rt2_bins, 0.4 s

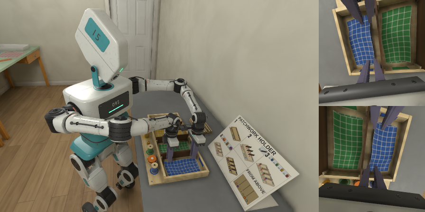R 449 100 46, 9 -9 -99, 72 -68 12, 15. L 552 208 47, 9 -9 -99, -72 68 -12, 15. Base. Camera 714 -486 803, -44 72 -53, 83 56 7

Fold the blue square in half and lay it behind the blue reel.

0 130 125 158 137 137 128 225 131 126 157 136 137 128 225 128 128 128
